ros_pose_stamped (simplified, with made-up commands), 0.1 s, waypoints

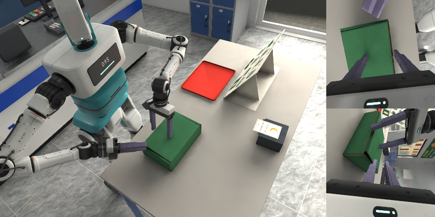R 372 -155 909, 74 61 -26, 33 1 95, 26. L 395 -31 878, 3 -26 -96, -98 16 -8, 90. Base. Camera 814 -559 1818, -39 53 -75, 88 47 -12
right_pose: {position: {x: 0.3724, y: -0.1551, z: 0.9089}, orientation: {x: 0.409, y: 0.682, z: 0.572, w: 0.203}}
right_gripper: {position: 0.0261}
left_pose: {position: {x: 0.3946, y: -0.0308, z: 0.8775}, orientation: {x: 0.637, y: -0.759, z: 0.113, w: 0.074}}
left_gripper: {position: 0.0898}
base: {forward: 0.0000, left: 0.0000, turn_left: 0.000}

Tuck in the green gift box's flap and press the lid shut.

right_pose: {position: {x: 0.3728, y: -0.1551, z: 0.9084}, orientation: {x: 0.408, y: 0.683, z: 0.571, w: 0.203}}
left_pose: {position: {x: 0.3947, y: -0.0308, z: 0.8710}, orientation: {x: 0.638, y: -0.759, z: 0.111, w: 0.076}}
left_gripper: {position: 0.0896}
base: {forward: 0.0002, left: -0.0001, turn_left: 0.000}
